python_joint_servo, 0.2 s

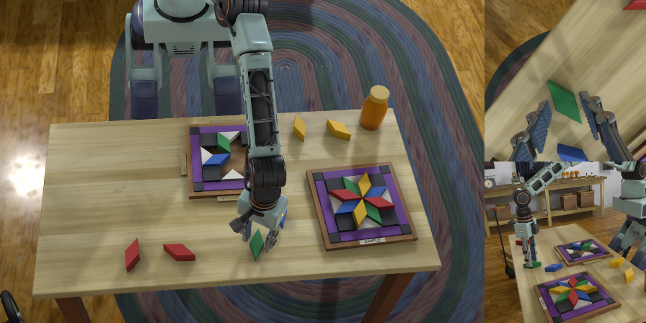R joints -22 66 -18 59 20 58 37, 663 148 42, 0 0 -100, -55 -83 0, 45. Torso joints 304. Base. Camera 1348 -12 1334, -57 9 -81, 10 99 4
arm.servo_j([-0.385, 1.157, -0.322, 1.027, 0.347, 1.008, 0.646])
arm.gripper.move(0.045)
torso.move(0.304)
base.move(0.000, 0.000, 0.000)

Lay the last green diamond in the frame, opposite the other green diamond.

arm.servo_j([-0.385, 1.161, -0.321, 1.028, 0.348, 1.001, 0.646])
